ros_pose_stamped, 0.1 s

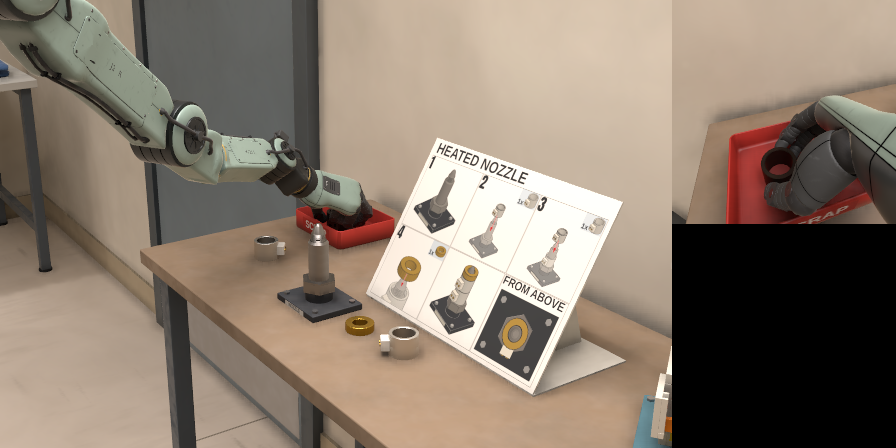R 877 190 881, 46 43 -78, 68 -73 0, 43, tips 19 25 148, 31 87 150, 8 87 150, -13 51 67. Camera -535 -1095 1561, 69 63 -34, 67 -74 -1
pose: {position: {x: 0.8769, y: 0.1903, z: 0.8806}, orientation: {x: -0.878, y: -0.345, z: -0.308, w: 0.123}}
gripper: {position: 0.0429}
thumb: {thumb_x: 0.0193, thumb_y: 0.0248, thumb_z: 0.1485}
index: {index_x: 0.0309, index_y: 0.0867, index_z: 0.1499}
middle: {middle_x: 0.0080, middle_y: 0.0869, middle_z: 0.1501}
ring: {ring_x: -0.0134, ring_y: 0.0513, ring_z: 0.0675}

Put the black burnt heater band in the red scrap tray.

pose: {position: {x: 0.8756, y: 0.1892, z: 0.8926}, orientation: {x: -0.875, y: -0.349, z: -0.311, w: 0.126}}
gripper: {position: 0.0465}
thumb: {thumb_x: 0.0193, thumb_y: 0.0228, thumb_z: 0.1485}
index: {index_x: 0.0309, index_y: 0.0897, index_z: 0.1499}
middle: {middle_x: 0.0080, middle_y: 0.0899, middle_z: 0.1501}
ring: {ring_x: -0.0133, ring_y: 0.0505, ring_z: 0.0680}
